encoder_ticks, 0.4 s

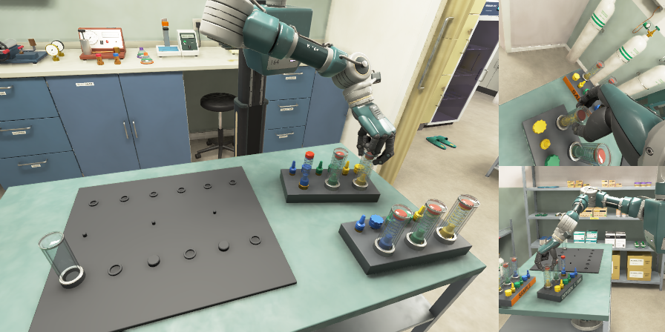R joints 104 29 -114 105 59 -57 78, 575 5 141, 1 1 -100, 98 21 1, 29, tips 15 25 124, 24 68 125, 6 70 126, -10 40 65, -21 39 59. Torso joints 732. Base. Camera 952 -562 501, -72 39 -57, 45 89 4
3236,2375,750,3242,2722,1404,2938,29,15,25,124,24,68,125,6,70,126,-10,40,65,-21,39,59,732,0,0,2048

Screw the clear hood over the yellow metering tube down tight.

3230,2301,766,3218,2731,1208,3207,13,18,46,119,22,55,123,6,57,122,-10,40,60,-20,39,54,731,0,0,2048
